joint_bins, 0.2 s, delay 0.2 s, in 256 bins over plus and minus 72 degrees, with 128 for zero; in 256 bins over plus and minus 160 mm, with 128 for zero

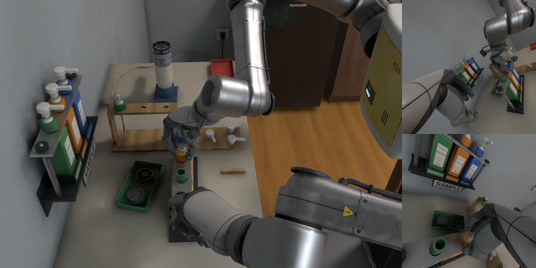R joints 117 16 -102 95 89 -87 141, 619 104 967, 1 0 -100, 74 -67 1, 24, tips 15 30 134, 26 69 135, 6 72 135, -11 47 60. L joints 84 106 -80 114 142 -30 -41, 588 393 1063, 30 -30 -91, -64 64 -42, 30, tips 15 -28 134, 26 -73 135, 7 -74 135, -11 -43 71. Torso joints 638. Base. Camera 575 807 1638, 0 -75 -66, -100 2 -2

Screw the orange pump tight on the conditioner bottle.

128 131 127 133 123 133 123 60 128 117 131 129 134 130 127 134 130 128 128 128 128 128 128 128 128 128 128 74 128 128 128 128 128 128 128 128 128 128 128 128 128 128 128 128
